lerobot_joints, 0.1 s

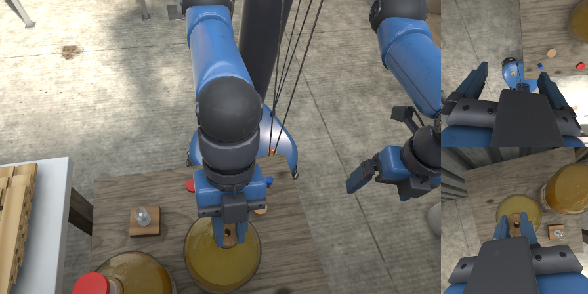R joints -8 28 82 1 -84 -3, 684 -130 359, 43 7 -90, 18 -98 0, 23. L joints -6 25 82 0 -107 0, 577 166 315, 0 0 -100, -10 -99 0, 94. Torso joints 831. Base. Camera 788 -164 818, -50 3 -87, -2 100 5
{"right_j1.pos": -7.7, "right_j2.pos": 27.6, "right_j3.pos": 81.7, "right_j4.pos": 1.0, "right_j5.pos": -83.7, "right_j6.pos": -2.6, "right_grip.pos": 25, "left_j1.pos": -5.7, "left_j2.pos": 24.8, "left_j3.pos": 82.3, "left_j4.pos": 0.1, "left_j5.pos": -107.3, "left_j6.pos": -0.1, "left_grip.pos": 100, "t1.pos": 830.7, "forward.pos": 0.0, "left.pos": 0.0, "turn_left.pos": 0.0}

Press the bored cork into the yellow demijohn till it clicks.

{"right_j1.pos": -7.6, "right_j2.pos": 27.5, "right_j3.pos": 80.1, "right_j4.pos": 1.0, "right_j5.pos": -82.0, "right_j6.pos": -2.7, "right_grip.pos": 25, "left_j1.pos": -5.7, "left_j2.pos": 24.9, "left_j3.pos": 81.9, "left_j4.pos": 0.1, "left_j5.pos": -107.1, "left_j6.pos": -0.1, "left_grip.pos": 100, "t1.pos": 830.7, "forward.pos": 0.1, "left.pos": -0.1, "turn_left.pos": 0.0}
